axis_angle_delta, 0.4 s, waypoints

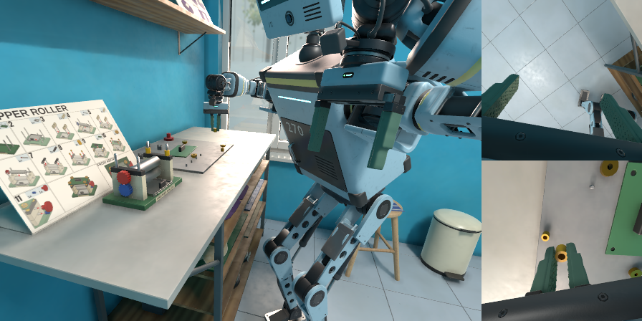R 265 -464 125, 0 -1 -100, 97 -24 0, 14. L 350 394 267, 19 8 -98, 1 -100 -8, 110. Base. Camera 643 670 370, -39 -86 -32, -91 40 4

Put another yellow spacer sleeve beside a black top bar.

right position: 9.4 11.0 2.3; rotation: 0.03 0.01 -1.00 6.2; gripper: 0.0
left position: 0.0 0.0 0.0
